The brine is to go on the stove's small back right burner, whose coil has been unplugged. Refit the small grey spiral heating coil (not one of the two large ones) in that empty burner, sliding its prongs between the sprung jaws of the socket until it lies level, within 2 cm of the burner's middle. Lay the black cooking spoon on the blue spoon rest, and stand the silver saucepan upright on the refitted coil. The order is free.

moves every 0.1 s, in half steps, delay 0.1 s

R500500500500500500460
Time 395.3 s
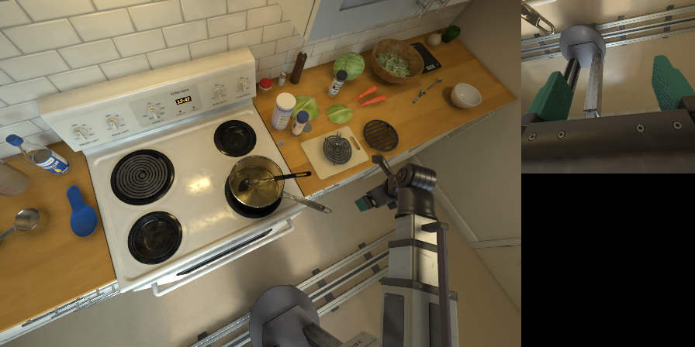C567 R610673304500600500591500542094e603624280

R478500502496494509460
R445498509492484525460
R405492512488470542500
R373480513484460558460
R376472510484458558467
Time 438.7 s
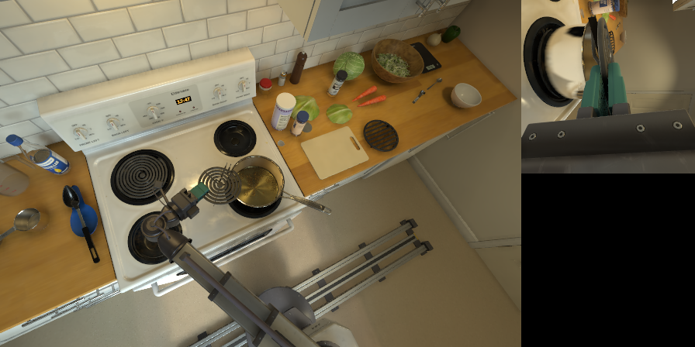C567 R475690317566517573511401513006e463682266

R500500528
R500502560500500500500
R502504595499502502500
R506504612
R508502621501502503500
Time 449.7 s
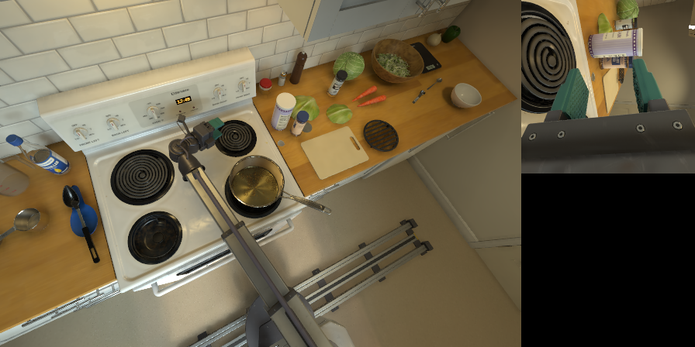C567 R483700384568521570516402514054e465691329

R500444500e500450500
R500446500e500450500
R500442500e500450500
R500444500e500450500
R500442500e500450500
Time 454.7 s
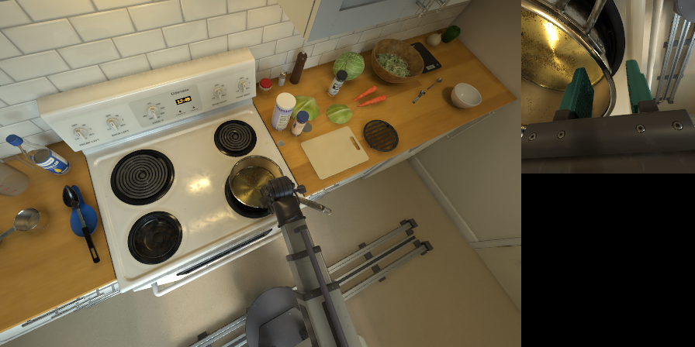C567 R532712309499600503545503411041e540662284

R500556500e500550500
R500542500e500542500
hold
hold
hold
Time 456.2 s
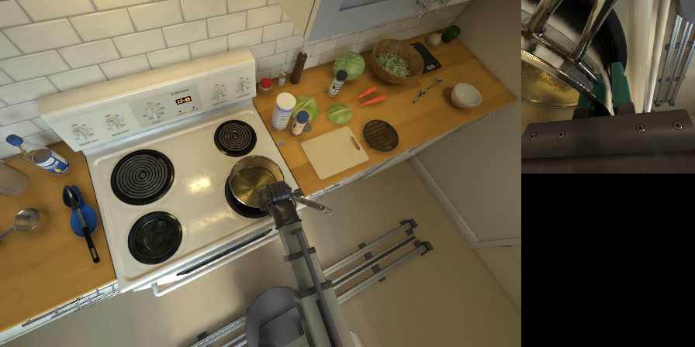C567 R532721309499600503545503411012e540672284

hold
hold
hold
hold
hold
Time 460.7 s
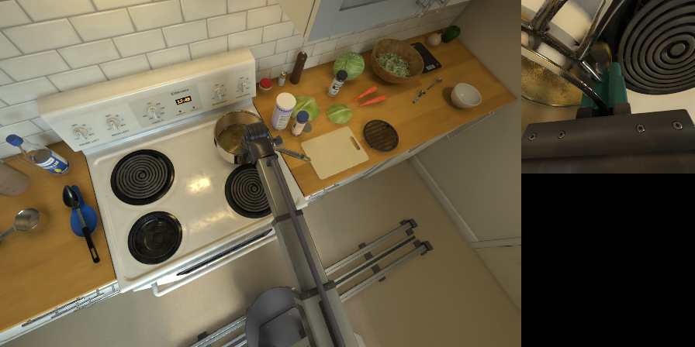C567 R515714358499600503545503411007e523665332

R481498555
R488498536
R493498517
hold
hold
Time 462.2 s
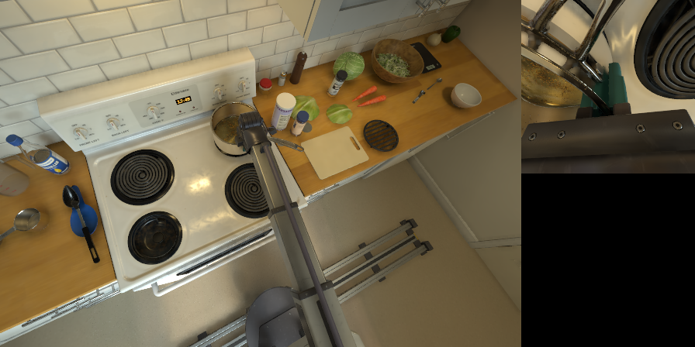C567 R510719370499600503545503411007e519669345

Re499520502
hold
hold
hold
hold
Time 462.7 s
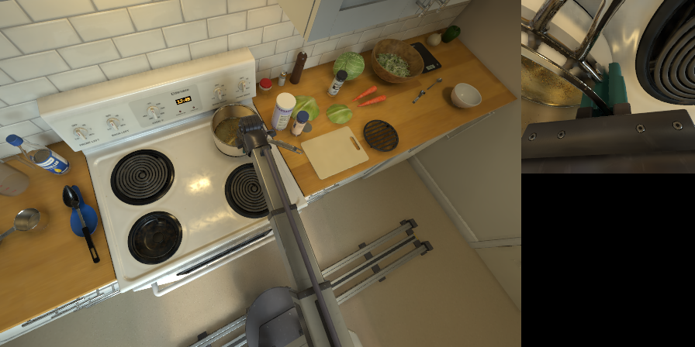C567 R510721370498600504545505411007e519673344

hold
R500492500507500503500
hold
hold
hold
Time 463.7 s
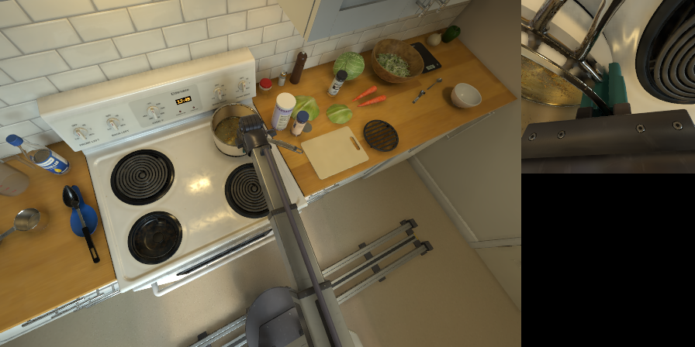C567 R510721370498600504545505411007e519672344

R500504500
hold
hold
hold
hold
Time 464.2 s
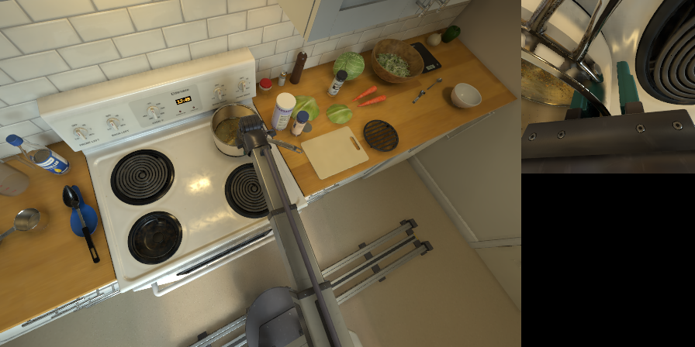C567 R510721370498600504545505411028e519673344

hold
hold
hold
hold
hold
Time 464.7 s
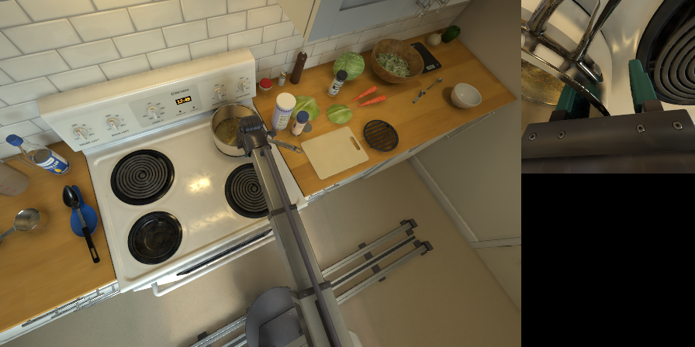C567 R510721370498600504545505411046e519673344

hold
hold
hold
hold
R500498500
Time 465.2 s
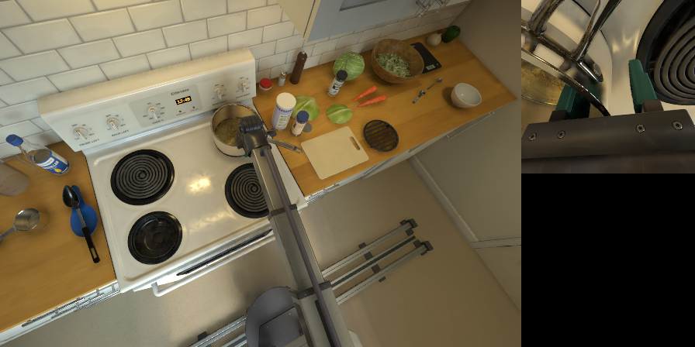C567 R510721370498600504545505411046e519673344

R500488500e500488500
R500472500e500472500
R500454500e500458500
R500442500e500450500
R500438500e500450500
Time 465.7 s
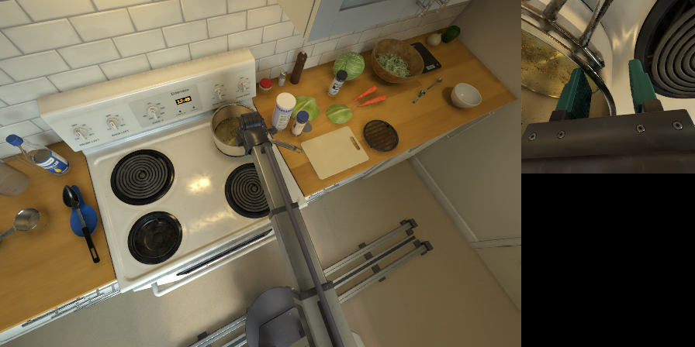C567 R510716370498600504545505411046e519668344

R500440500e500450500
R500446500e500452500
R500460500e499460502
hold
hold
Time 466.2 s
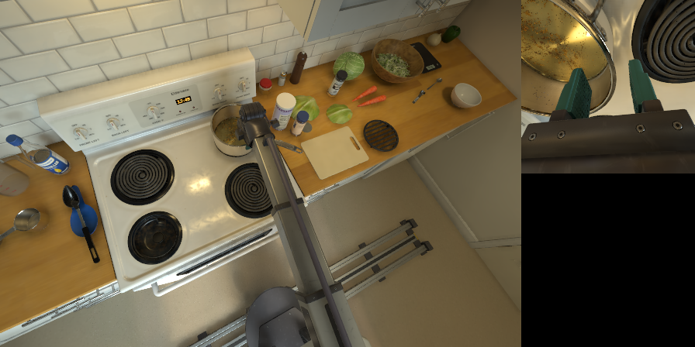C567 R510704370498600504545505411046e519656344

hold
R503500493509500504500
R505498483521500506500
R509492471532500511500
R512486464539500511500
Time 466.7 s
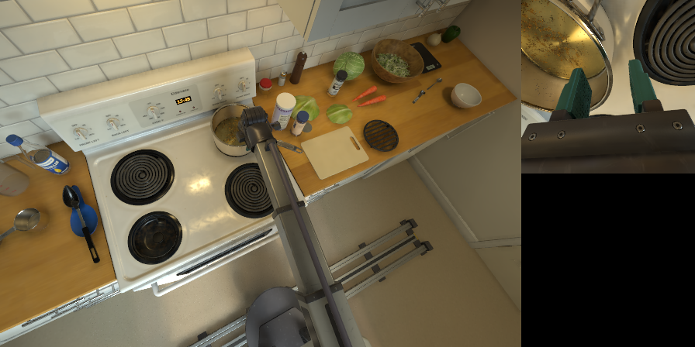C567 R511704368495599513544514411046e520656340

R513480460542500512500
R512472458544500513500
R512468458544500515500
R515464456542500514500
R516458453542500514500
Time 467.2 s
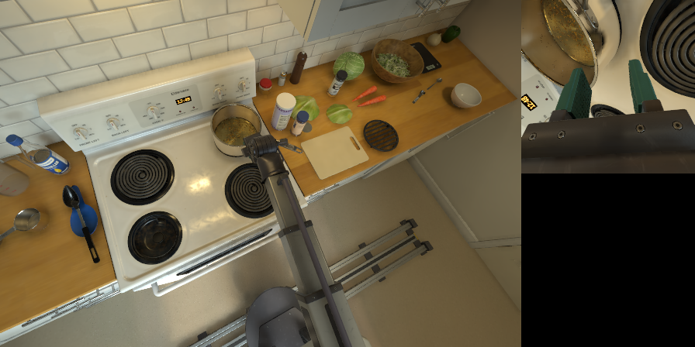C567 R514699360485589543541545421046e528656314

R516452448542502512500
R517448445544502513500
R517448445542500512500
R516456455534500511500
R511468466525500508500
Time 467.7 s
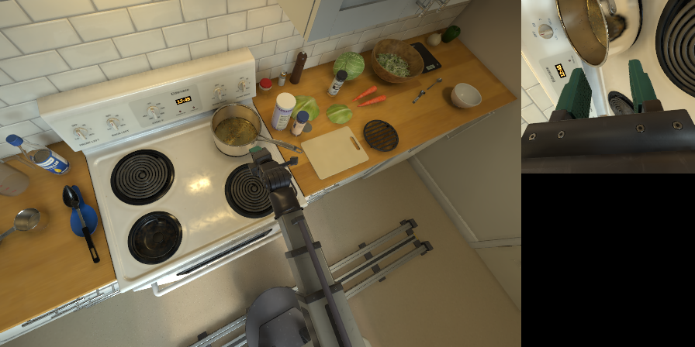C567 R518687346476564573534576444046e537655288

R505484483
R502494494
hold
hold
hold
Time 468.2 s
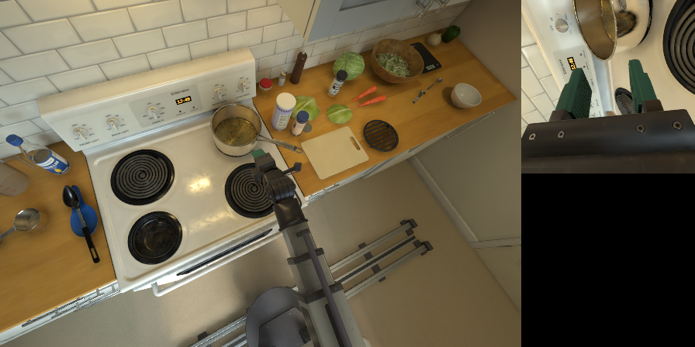C567 R519683342475557578532581451046e539655280

hold
hold
hold
hold
hold
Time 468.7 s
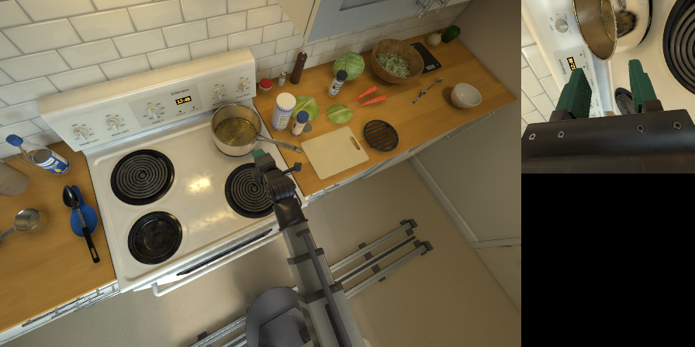C567 R519683342475557578532581451046e539655281

hold
hold
hold
hold
hold
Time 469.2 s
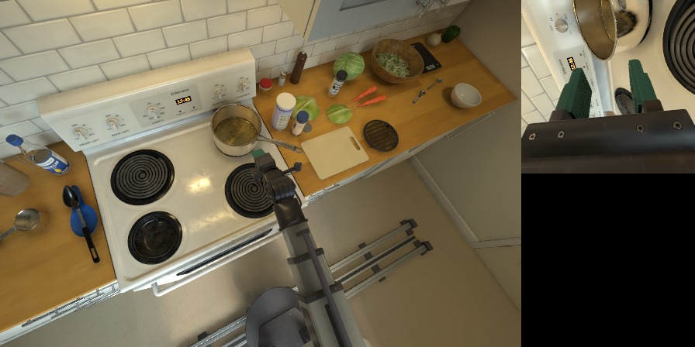C567 R519683342475557578532581451046e539655281

hold
hold
hold
hold
hold
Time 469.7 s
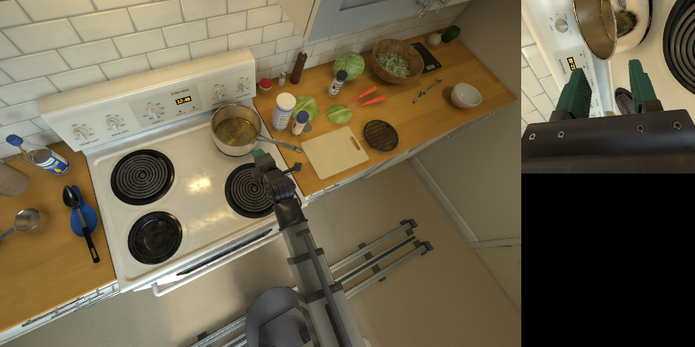C567 R519683342475557578532581451046e539655281

done
